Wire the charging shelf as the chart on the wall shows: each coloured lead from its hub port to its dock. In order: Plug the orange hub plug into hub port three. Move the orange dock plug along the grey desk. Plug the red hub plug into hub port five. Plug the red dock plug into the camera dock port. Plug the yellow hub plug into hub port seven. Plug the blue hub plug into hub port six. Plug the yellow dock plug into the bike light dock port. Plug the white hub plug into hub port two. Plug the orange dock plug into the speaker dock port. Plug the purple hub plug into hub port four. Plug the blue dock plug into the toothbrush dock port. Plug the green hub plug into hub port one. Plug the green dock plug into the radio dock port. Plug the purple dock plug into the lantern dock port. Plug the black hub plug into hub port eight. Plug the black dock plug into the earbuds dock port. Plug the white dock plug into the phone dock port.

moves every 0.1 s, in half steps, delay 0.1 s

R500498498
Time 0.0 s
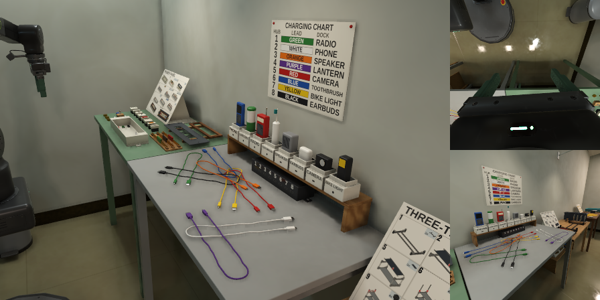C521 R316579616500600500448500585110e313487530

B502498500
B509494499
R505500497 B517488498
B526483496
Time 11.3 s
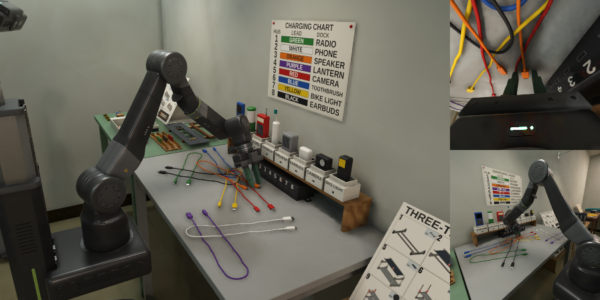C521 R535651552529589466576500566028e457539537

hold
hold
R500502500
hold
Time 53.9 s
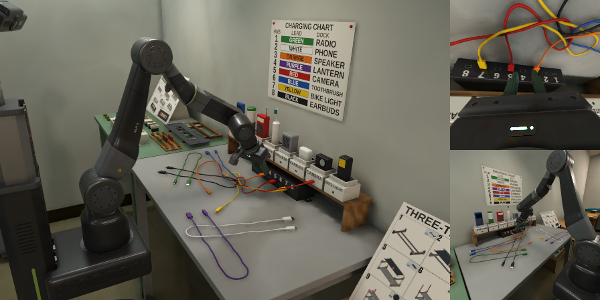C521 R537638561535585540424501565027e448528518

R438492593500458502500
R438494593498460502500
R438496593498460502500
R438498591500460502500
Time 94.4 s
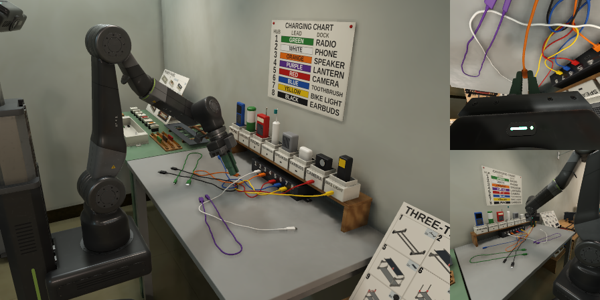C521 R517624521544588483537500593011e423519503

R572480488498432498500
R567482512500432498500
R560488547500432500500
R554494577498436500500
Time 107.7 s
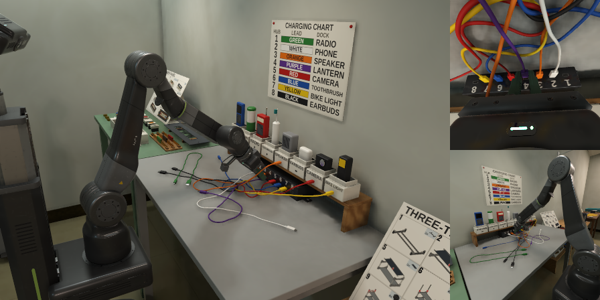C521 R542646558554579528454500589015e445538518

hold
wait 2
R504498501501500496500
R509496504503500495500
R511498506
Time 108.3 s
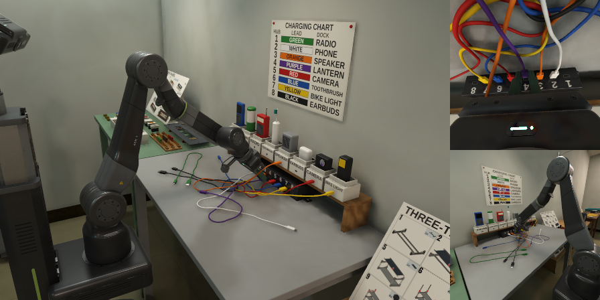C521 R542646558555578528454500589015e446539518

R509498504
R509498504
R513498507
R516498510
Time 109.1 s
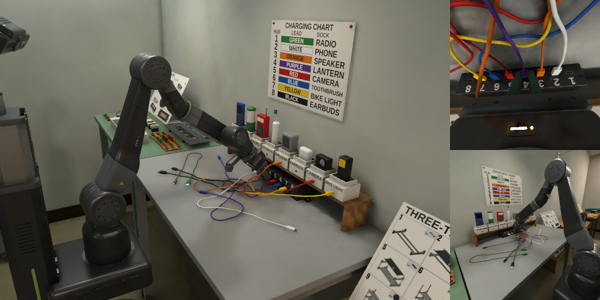C521 R546646560555579528454500589015e448540520

R506498501
R500498500
R498498498
R496498497
hold
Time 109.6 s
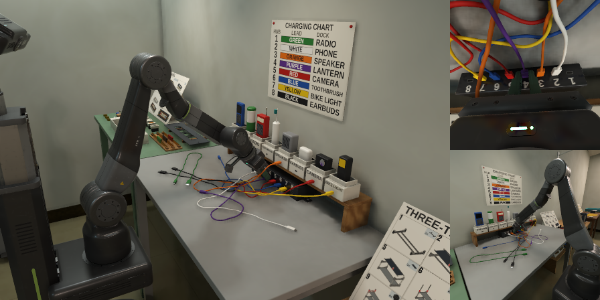C521 R546646560556578529454500589015e448540520

hold
R498498500
R500498500500500500510
hold
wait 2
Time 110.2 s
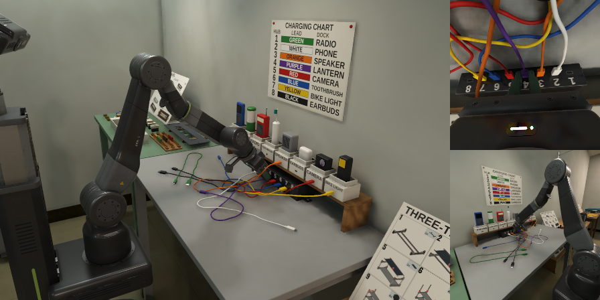C521 R546646560556578529454500589025e448540520

hold
hold
R485478493
R470458496500494500497
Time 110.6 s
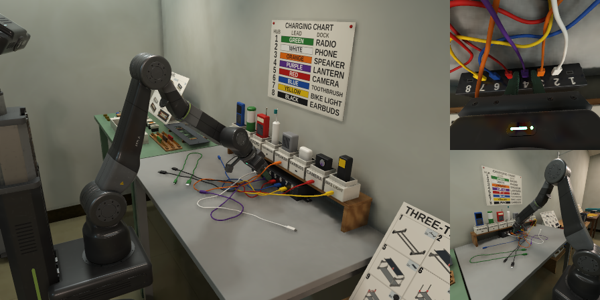C521 R545644559556578529454500589025e446539519

R454454527498478502500
R441462565495460505500
R437476589494450507500
R435490599496446507500
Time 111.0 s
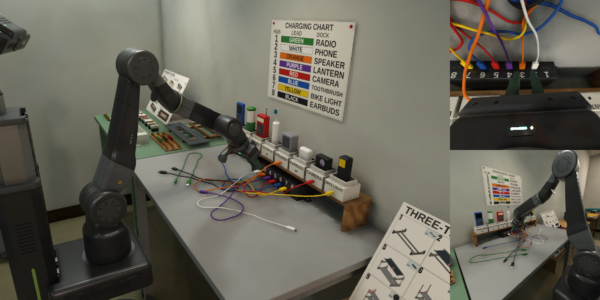C521 R533636571545580540433501574022e438536516

R434502601494444507500
R435508599493444505500
R435510597493444505500
R435510595493444505500
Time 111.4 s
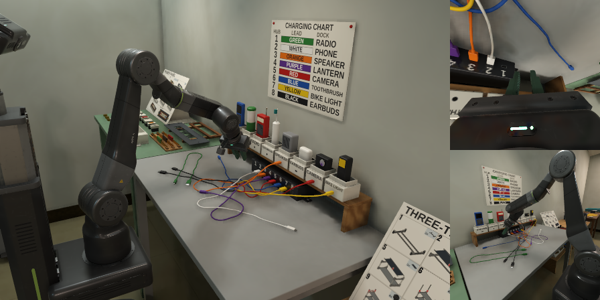C521 R519638593523584550409501541022e439537523

R435510595493444505500
R435510595493446503500
R436508591493446503500
R440508583494450501500
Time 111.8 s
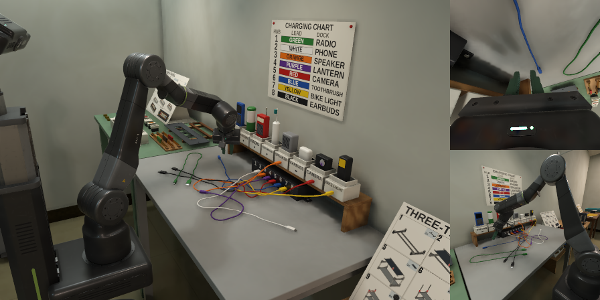C521 R505640613501587549400500501022e442542533

R454506562496462501500
R472504537498476500500
R487500516500488500500
R495498505
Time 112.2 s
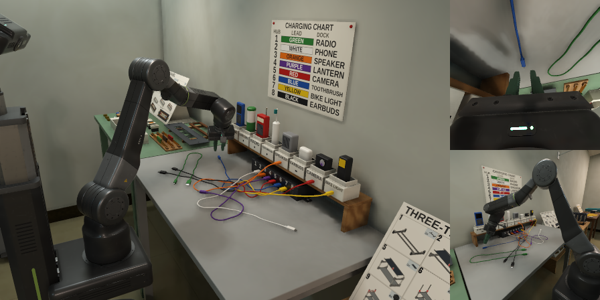C521 R498641623491588546402500480022e443545540

R498498500
R498498500500500500500
hold
hold
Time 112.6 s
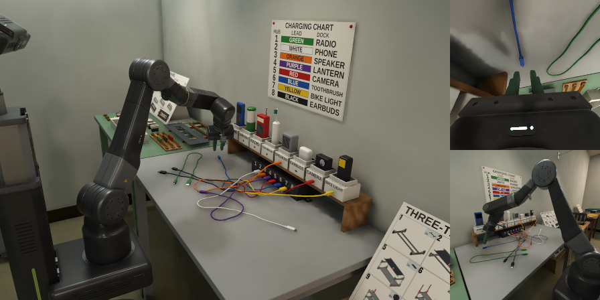C521 R498641623491588546402500480022e443545540

hold
hold
R501498496
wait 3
R500504498
R504512499500498500500
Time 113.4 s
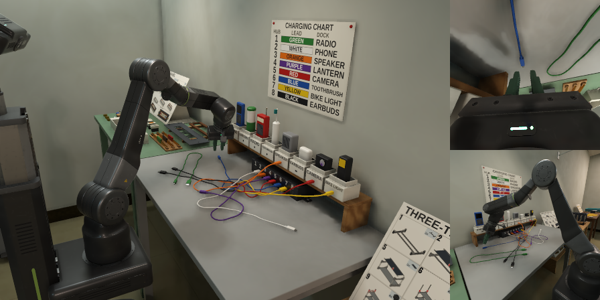C521 R498641623491588546402500480022e443545540

R507524497500496500500
R507532497500496500500
R504532499
R502526498
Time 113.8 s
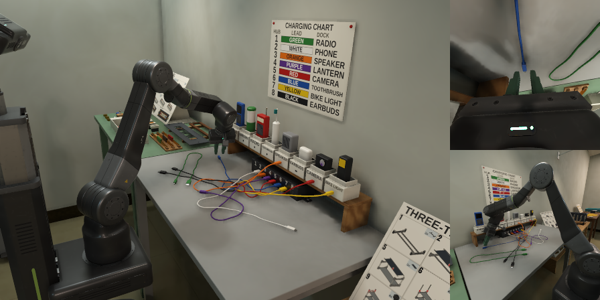C521 R500647623489588546402500478022e446548543

R498518498
R498510498
hold
hold
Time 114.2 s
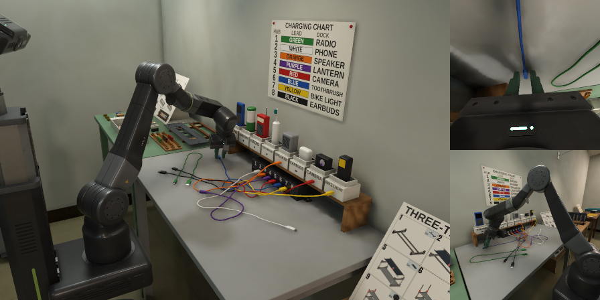C521 R500651623490588546403500478022e447549544

R498498498500498500478
hold
hold
hold
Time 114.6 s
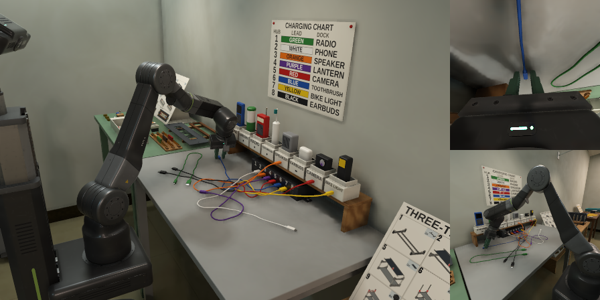C521 R500651623489588545403500477009e447549544

hold
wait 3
R500474498
R501446496500502500500
R501426484500508500500
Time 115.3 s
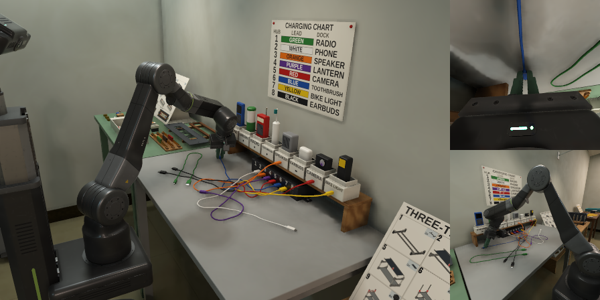C521 R500647623489588546403500477009e446547542

R505418468502516500500
R509428438502532500500
R514444415500544500500
R516452403500550500500
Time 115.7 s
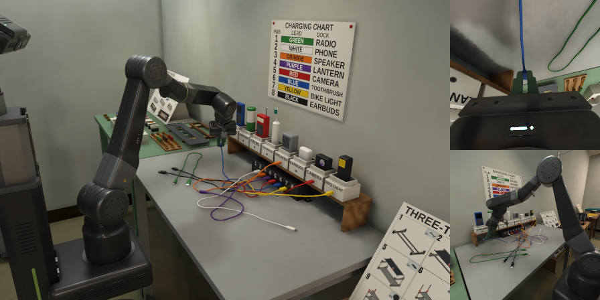C521 R502632613498588548400500495009e437539529

R519456400498552500500
R525462399498554500500
R533468401500554500500
R543476401500556498500
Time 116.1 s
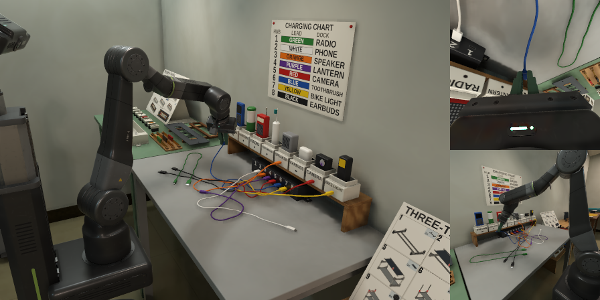C521 R507623592516588545406500535009e428533514

R551484400498560498500
R561492404498560500500
R566498410500560500500
R570504421500556500500
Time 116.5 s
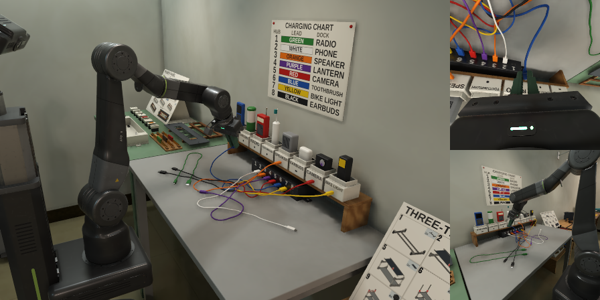C521 R519620571534588533430500572009e425532508

R570510437498548498500
R563518472498528498500
R552522505498510500500
R539516516
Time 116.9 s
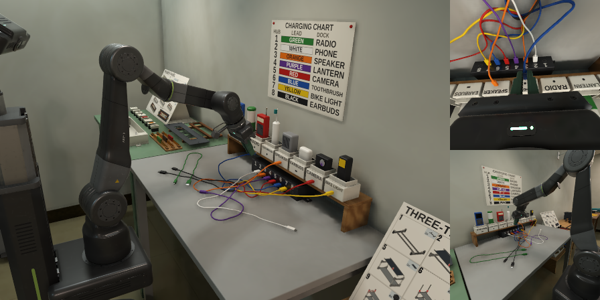C521 R533622561542588523453500588009e433534512

R527508516
R513500507
hold
R498498500
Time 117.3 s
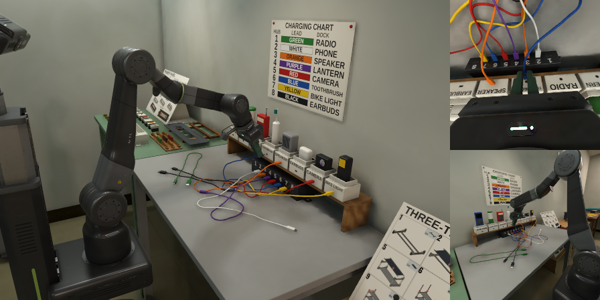C521 R538624563542588522454500589009e437535515

hold
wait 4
R498498502
hold
hold
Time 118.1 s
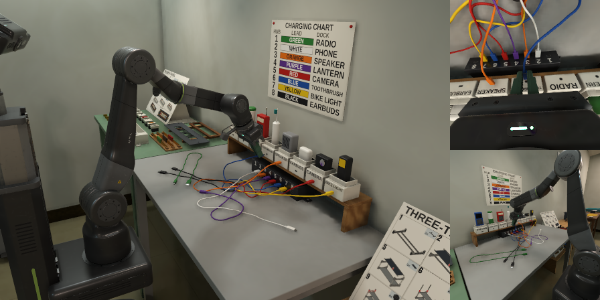C521 R538624564542588522454500589009e437535515

R498500498
R502500500
R507500504500500502500
R511498504
R511498504500500502500
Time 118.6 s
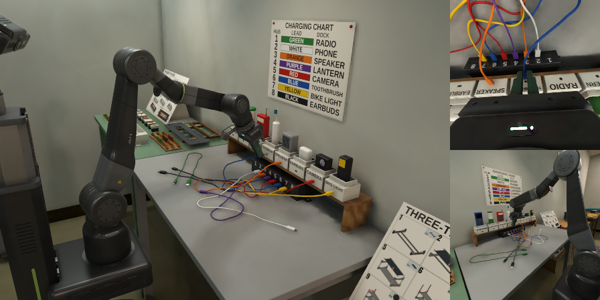C521 R539625564541588522454500589009e438536516

R509500504
R511498506
R515500507
R518500510
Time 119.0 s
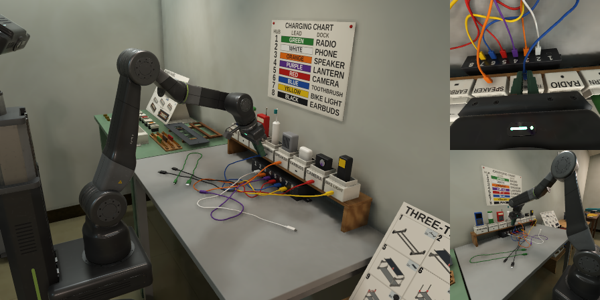C521 R541624565540589521454500589009e441537517

R518500510
R515500507
hold
hold
